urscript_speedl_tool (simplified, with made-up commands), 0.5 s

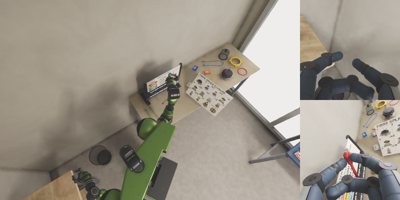R 153 1131 779, 33 54 78, 66 45 -59, 0, tips 0 -14 147, 12 8 143, -12 -22 97. L -639 1347 46, -87 39 29, 19 -27 94, 0, tips 0 13 145, 12 -21 147, -12 21 97. Base. Camera 2552, -4 89 45, 100 5 0

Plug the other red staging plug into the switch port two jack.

right: speedl(in_tool([-0.060, -0.082, -0.010, 0.06, -0.03, -0.04]), a=5)
right: rq_move(254)
right: set_thumb([0.000, 0.000, 0.000])
right: set_index([0.000, 0.000, 0.000])
right: set_middle([0.000, 0.000, 0.000])
left: speedl(in_tool([0.000, -0.001, 0.000, 0.00, 0.00, 0.00]), a=5)
left: rq_move(255)
left: set_thumb([0.000, 0.000, 0.000])
left: set_index([0.000, 0.000, 0.000])
left: set_middle([0.000, 0.000, 0.000])
set_base([-0.052, -0.006, -0.061])
